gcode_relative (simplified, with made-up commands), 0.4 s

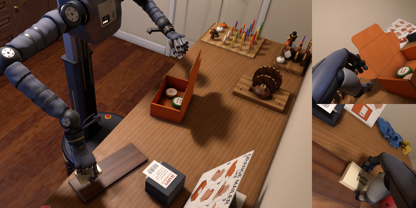R 463 -604 83, -3 -9 -100, 93 -38 0, 49, tips 15 14 124, 24 78 125, 7 78 125, -10 42 56, -22 42 51. L 434 178 172, 59 -39 -71, -59 39 -71, 30, tips 15 -24 124, 21 -69 125, 4 -69 125, -12 -70 122, -27 -72 109. Base. Camera 999 -1115 1118, -34 65 -68, 86 51 6

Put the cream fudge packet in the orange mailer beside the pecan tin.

T1 G91 G1 X8.9 Y58.7 Z25.2 A0.4 B0.3 C17.0 S34.4
T1 M100 (ring) -0.9 1.7 -0.5
T2 G91 G1 X0.0 Y0.0 Z0.0 A0.0 B0.0 C0.0 S30.0
